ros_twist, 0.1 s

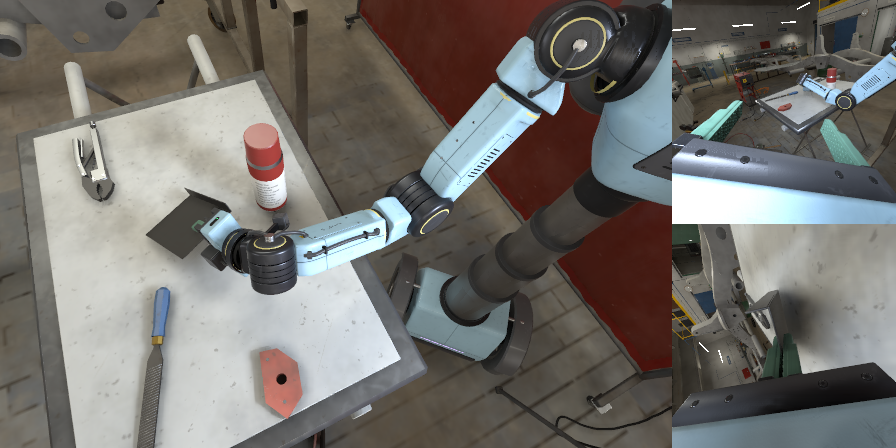R 354 -704 1102, -25 -83 -50, 13 48 -87, 2. L 399 93 1336, 19 -98 -7, -92 -15 -37, 110. Camera 577 -405 1714, -46 -11 -88, -33 94 6

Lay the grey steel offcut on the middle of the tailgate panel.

right_twist: {linear: {x: 0.001, y: 0.003, z: -0.035}, angular: {x: 0.10, y: -0.02, z: 0.00}}
right_gripper: {position: 0.000}
left_twist: {linear: {x: 0.000, y: 0.000, z: 0.000}, angular: {x: 0.00, y: 0.00, z: 0.00}}
left_gripper: {position: 0.110}
